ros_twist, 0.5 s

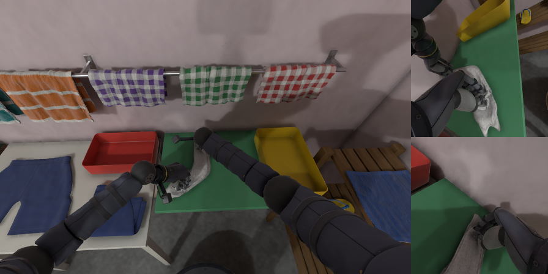R 646 24 840, 0 0 -100, 100 5 0, 0, tips 16 42 123, 21 57 125, 4 55 125, -12 57 122, -28 58 109. L 457 94 840, 0 0 -100, -60 80 0, 0, tips 14 -44 122, 22 -58 126, 4 -58 126, -12 -55 122, -28 -58 109. Base. Head 0 50. Camera 127 0 1534, 64 0 -77, 0 -100 0

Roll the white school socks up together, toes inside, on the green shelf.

right_twist: {linear: {x: 0.010, y: 0.000, z: -0.003}, angular: {x: 0.00, y: 0.00, z: 0.00}}
right_gripper: {position: 0.023}
right_thumb: {thumb_x: 0.000, thumb_y: -0.019, thumb_z: -0.001}
right_index: {index_x: 0.000, index_y: 0.013, index_z: -0.001}
right_middle: {middle_x: 0.001, middle_y: 0.017, middle_z: 0.000}
right_ring: {ring_x: 0.000, ring_y: 0.012, ring_z: 0.000}
right_little: {little_x: 0.001, little_y: 0.018, little_z: 0.000}
left_twist: {linear: {x: -0.007, y: 0.009, z: 0.000}, angular: {x: 0.00, y: 0.00, z: 0.00}}
left_gripper: {position: 0.021}
left_thumb: {thumb_x: -0.002, thumb_y: 0.015, thumb_z: 0.001}
left_index: {index_x: -0.002, index_y: -0.013, index_z: 0.000}
left_middle: {middle_x: 0.001, middle_y: -0.014, middle_z: 0.002}
left_ring: {ring_x: 0.000, ring_y: -0.014, ring_z: 0.000}
left_little: {little_x: 0.000, little_y: -0.016, little_z: 0.000}
cmd_vel: {linear: {x: 0.000, y: 0.000}, angular: {z: 0.000}}
head: {pan: 0.00, tilt: 0.00}
